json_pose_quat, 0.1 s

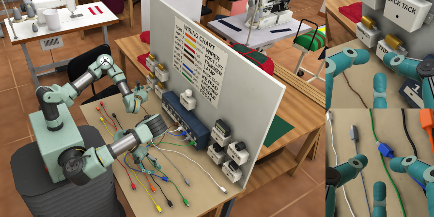R 415 -205 72, 45 -64 -63, -36 52 -78, 33, tips 0 -26 152, 20 11 146, -20 12 146. L 593 234 224, 69 68 -25, 66 -43 62, 24, tips 0 14 146, 20 -12 146, -20 -11 146. Base. Camera -12 -955 1287, 39 63 -68, 86 -51 2
{"right": {"position": [0.415, -0.205, 0.072], "rotation": [0.132, -0.270, 0.861, -0.410], "gripper": 0.033, "thumb": [0.000, -0.026, 0.152], "index": [0.020, 0.011, 0.146], "middle": [-0.020, 0.012, 0.146]}, "left": {"position": [0.593, 0.234, 0.224], "rotation": [0.027, -0.587, -0.531, -0.610], "gripper": 0.024, "thumb": [0.000, 0.014, 0.146], "index": [0.020, -0.012, 0.146], "middle": [-0.020, -0.011, 0.146]}, "base": [0.000, 0.000, 0.000]}

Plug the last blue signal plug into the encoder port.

{"right": {"position": [0.417, -0.208, 0.048], "rotation": [0.133, -0.273, 0.860, -0.410], "thumb": [0.000, -0.027, 0.152]}, "left": {"position": [0.594, 0.234, 0.223], "index": [0.020, -0.011, 0.146], "middle": [-0.019, -0.011, 0.146]}}
